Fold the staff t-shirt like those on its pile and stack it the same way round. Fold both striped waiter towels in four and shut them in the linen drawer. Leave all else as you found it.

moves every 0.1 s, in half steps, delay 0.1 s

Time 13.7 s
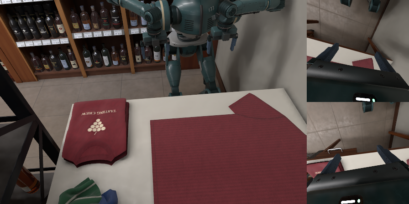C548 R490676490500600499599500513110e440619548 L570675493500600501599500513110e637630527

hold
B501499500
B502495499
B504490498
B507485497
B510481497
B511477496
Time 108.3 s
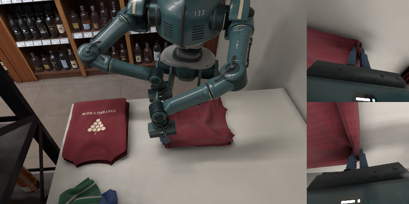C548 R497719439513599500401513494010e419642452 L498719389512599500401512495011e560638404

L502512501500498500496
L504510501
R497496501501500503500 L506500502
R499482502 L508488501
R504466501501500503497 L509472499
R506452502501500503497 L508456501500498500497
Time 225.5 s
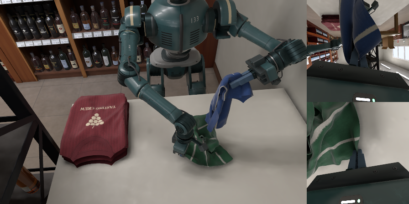C548 R514721374500600500455500411003e463647425 L553636390411542480508472404003e631655455

R494466498 L506500500
R490454499498500499500 L508498501
R479456502498504499500 L508496501504500499500
R466464502500508500500 L508494501509502497500
R461468502502508501500 L508494501511502497500
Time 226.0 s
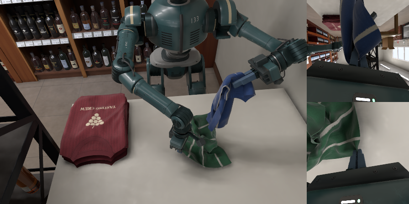C548 R510711374500600499453499412003e456641425 L555635390412544482507475403003e631654455

R460468502502508501500 L510494501511502497500
R461468502500508500500 L510494501509502499500
R459468504500508500500 L508494501509502499500
R457470503500508500500 L509496499509502497500
R457474503500508500500 L511494499509502497500
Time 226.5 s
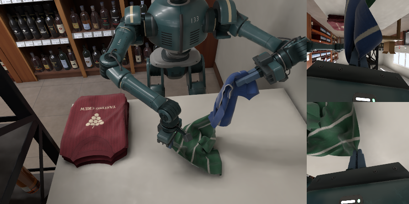C548 R499703375500600499446500416003e445636427 L558634390412547488505484401003e630651453

R457476503500506500500 L510494501509500499500
R455476503500506500500 L512494502509500499500
R453478504502506501500 L513494500507502498500
R453478504502506501500 L511494499507502498500
R455476503500506500500 L510496501509500499500
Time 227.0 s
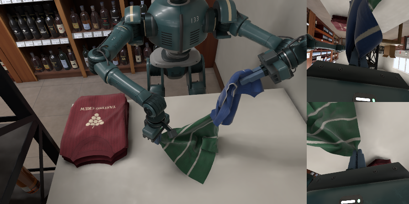C548 R486696376500600500441500419003e435633430 L561632390413549493503492400003e630648452

R457478503500506500500 L510494501509500499500
R465482504 L510494501506502500500
R474488502500502500500 L506496500504502499500
R487494500
R496498501
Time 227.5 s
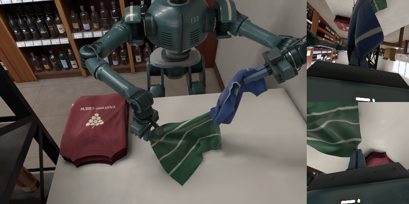C548 R478692376500600500439500421003e428631433 L563631390414550496503497400003e629646451

hold
hold
hold
hold
hold
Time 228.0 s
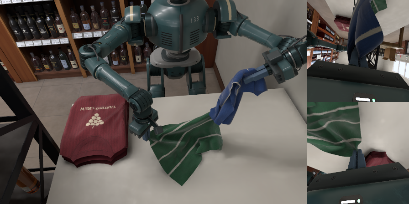C548 R478692377500600500439500421003e428631433 L563631390414550496503497400003e629646451

hold
hold
hold
hold
hold
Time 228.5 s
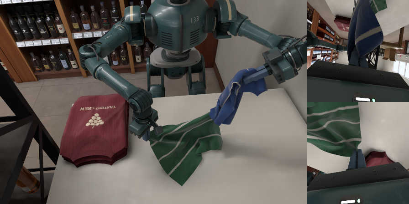C548 R478692377500600500439500421003e428631433 L563631390414550496503497400003e629646451

hold
hold
hold
hold
hold
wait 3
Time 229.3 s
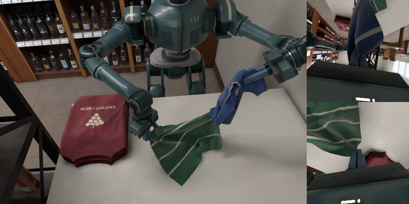C548 R478692377500600500439500421003e428631433 L563631390414550496503497400003e629646451

hold
R500496500 L500496500
R500486500e502482501 L500486500e497490497
R500470500e502468501 L500470500e497476497
R500458500e500464500 L499458502e497466497
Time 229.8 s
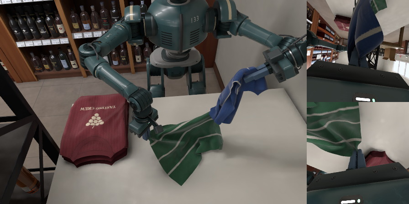C548 R478689376500600500439500421003e429627433 L563628390414550496503497400003e628644451

R500456500e500462500 L499458502e498462499
R500460500e500460500 L500460500e500460500
R500466500e500462500 L503464499e502462501
R500466500e500466500 L502466501e500466500
R500464500e500464500 L500464500e500464500
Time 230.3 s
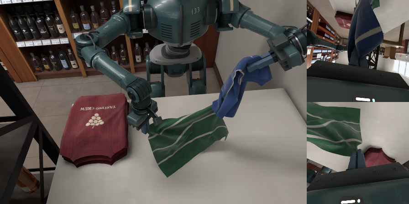C548 R478677376500600500439500421003e429617433 L563616390414550496503497400003e628633450

R500464500e500462500 L500464500e500462500
R500462500e500462500 L500462500e500462500
R500470500e500466500 L500470500e501468503
R500484500e500476500 L500482500e501476503
R500496500
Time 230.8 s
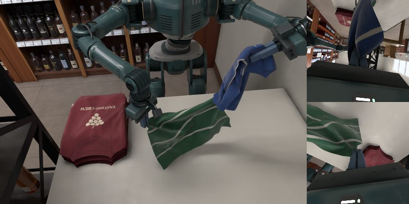C548 R478670377500600500439500421003e429608433 L563609390414550496503497400003e629624451

L500500500
hold
hold
hold
hold
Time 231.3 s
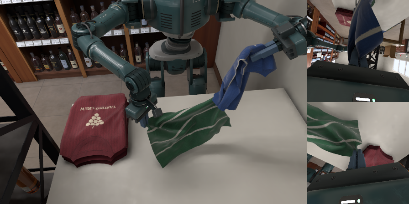C548 R478670377500600500439500421003e429608433 L563609390414550496503497400003e629624451

hold
hold
R496510499 L501496503
R494522500 L505492504501500498500
R489536501 L509486505501500496500
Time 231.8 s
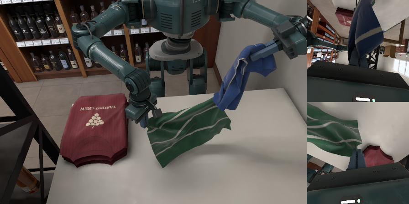C548 R478672376500600500439500421003e428609433 L563608391414550496503497400003e629624451

R487544500 L511482506502500494500
R486548498 L513482506500500494500
R486548498 L512482508500500494500
R487548500 L510482507500500494500
R487548500 L510482507502500494500
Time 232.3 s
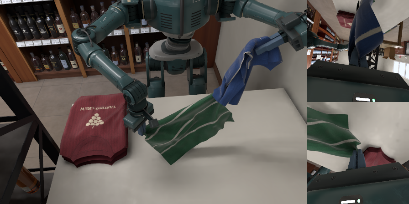C548 R474686376500600500439500421003e427615433 L567603393417556496502497400003e629619451

R488538498 L509486505501500496500
R490526499 L507490504
R496514501
hold
hold
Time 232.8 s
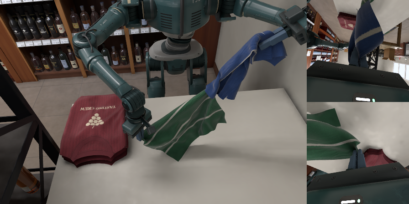C548 R472691376500600500439500421003e426618433 L568601393418557496503497400003e629618451

hold
hold
hold
R500500500 L500498500
R498502499 L502494501501500498500
